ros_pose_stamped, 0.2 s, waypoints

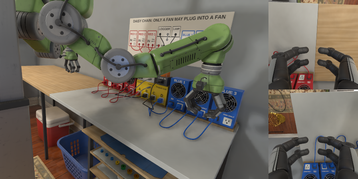R 374 -449 140, 9 0 -100, 0 100 0, 22, tips 18 -19 131, 18 19 131, -18 19 131, -18 -19 131. L 369 454 138, 9 0 -100, 0 100 0, 22, tips 18 19 131, 18 -19 131, -18 -19 131, -18 19 131. Base. Camera -180 -584 344, 74 62 -26, 65 -75 9
right_pose: {position: {x: 0.3745, y: -0.4487, z: 0.1402}, orientation: {x: -0.002, y: 0.999, z: -0.001, w: 0.043}}
right_gripper: {position: 0.0224}
right_thumb: {thumb_x: 0.0181, thumb_y: -0.0193, thumb_z: 0.1307}
right_index: {index_x: 0.0184, index_y: 0.0191, index_z: 0.1306}
right_middle: {middle_x: -0.0184, middle_y: 0.0191, middle_z: 0.1305}
right_ring: {ring_x: -0.0184, ring_y: -0.0191, ring_z: 0.1309}
left_pose: {position: {x: 0.3695, y: 0.4541, z: 0.1381}, orientation: {x: -0.002, y: 0.999, z: 0.001, w: 0.045}}
left_gripper: {position: 0.0221}
left_thumb: {thumb_x: 0.0183, thumb_y: 0.0189, thumb_z: 0.1308}
left_index: {index_x: 0.0184, index_y: -0.0192, index_z: 0.1306}
left_middle: {middle_x: -0.0184, middle_y: -0.0191, middle_z: 0.1307}
left_ring: {ring_x: -0.0184, ring_y: 0.0193, ring_z: 0.1306}
base: {forward: 0.0000, left: 0.0000, turn_left: 0.000}

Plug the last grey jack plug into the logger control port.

right_pose: {position: {x: 0.3716, y: -0.4535, z: 0.1387}, orientation: {x: -0.002, y: 0.999, z: -0.002, w: 0.042}}
right_gripper: {position: 0.0222}
right_thumb: {thumb_x: 0.0184, thumb_y: -0.0195, thumb_z: 0.1304}
right_index: {index_x: 0.0184, index_y: 0.0192, index_z: 0.1308}
right_middle: {middle_x: -0.0184, middle_y: 0.0196, middle_z: 0.1306}
right_ring: {ring_x: -0.0184, ring_y: -0.0189, ring_z: 0.1310}
left_pose: {position: {x: 0.3694, y: 0.4544, z: 0.1380}, orientation: {x: -0.002, y: 0.999, z: 0.001, w: 0.045}}
left_thumb: {thumb_x: 0.0182, thumb_y: 0.0198, thumb_z: 0.1308}
left_index: {index_x: 0.0184, index_y: -0.0191, index_z: 0.1307}
left_middle: {middle_x: -0.0184, middle_y: -0.0193, middle_z: 0.1305}
left_ring: {ring_x: -0.0184, ring_y: 0.0200, ring_z: 0.1305}
